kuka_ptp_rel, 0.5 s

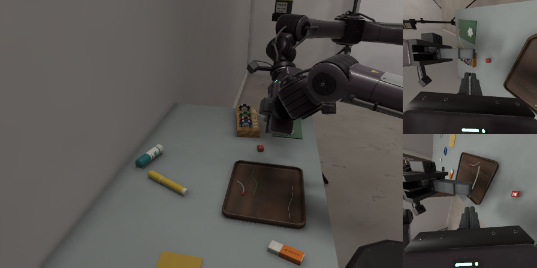R joints 91 14 -83 68 -59 33 -53, 546 135 119, -16 75 -64, 40 -55 -74, 1. L joints 87 61 -81 92 -47 32 141, 594 160 131, 27 -79 -55, 3 57 -82, 4. Torso joints 574. Camera 591 947 462, 19 -87 -44, -98 -22 0

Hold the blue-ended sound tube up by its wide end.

R: PTP_REL {A1 0.67, A2 -1.19, A3 -0.92, A4 -2.85, A5 -0.15, A6 1.49, A7 -1.17}
R: GRIP(4.9)
L: GRIP(5.3)
